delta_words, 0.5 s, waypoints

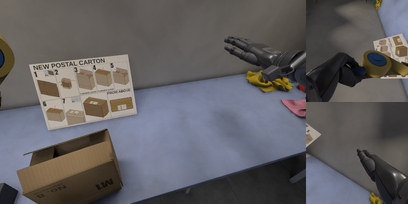R 281 246 455, -17 82 55, -24 -58 78, 30, tips 55 104 74, 27 144 96, 4 154 102, -17 145 98, -40 121 88. L -394 47 271, -37 62 70, -76 23 -61, 17, tips 14 -29 125, 21 -61 125, 5 -61 125, -13 -60 121, -29 -60 109. Base. Head -2 37. Camera 1360, 0 66 75, 100 0 0

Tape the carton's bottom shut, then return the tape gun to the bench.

R right 0 close 1t500500500m500500500l499503496 L right 94 up 3 away 69 tipnear 5 cw 31 tipleft 10 close 15t504476492i499512496m500504499r500501500l501501500 B500500500
